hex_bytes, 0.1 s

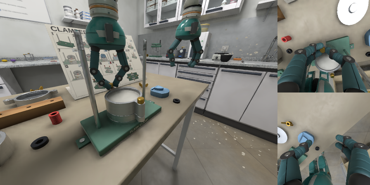R 184 47 408, -1 100 0, 100 0 1, 62, tips 0 -40 145, 12 39 146, -12 40 147. L -79 85 257, -2 100 0, 90 2 43, 4, tips 0 11 145, 12 -9 147, -12 -11 146. Base. Head -32 24. Camera 174, 0 41 91, 100 0 0

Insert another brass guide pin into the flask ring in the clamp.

8008008008008008007FD800800800800800800800800800800800800800800800FFF8008168098007EB8098007ED80C800800800800800
